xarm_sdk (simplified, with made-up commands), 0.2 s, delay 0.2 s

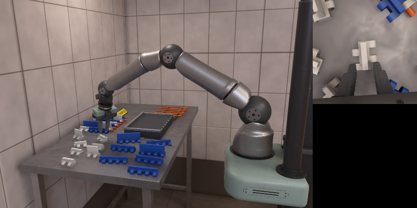R 733 -139 65, 21 -15 -97, -59 -81 0, 27. Base. Camera 149 1017 507, 25 -94 -24, -97 -25 -2
arm.set_servo_cartesian([732.8, -139.0, 65.3, 180.0, -14.9, -36.0])
arm.set_gripper_position(208)
base.move(0.0, 0.0, 0.0)

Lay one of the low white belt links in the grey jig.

arm.set_servo_cartesian([743.4, -147.3, 36.2, 180.3, -15.3, -36.6])
base.move(0.0, 0.1, 0.0)
